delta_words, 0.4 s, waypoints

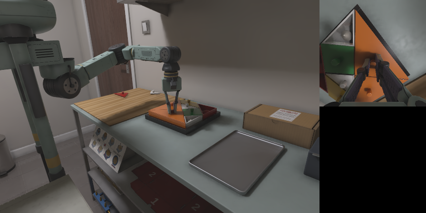R 41 301 815, -1 100 -2, -100 -1 -6, 14. Base. Camera 369, -2 33 94, 100 6 0

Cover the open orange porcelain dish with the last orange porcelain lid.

R down 1 near 1 tipaway 0 open 12 B500500500
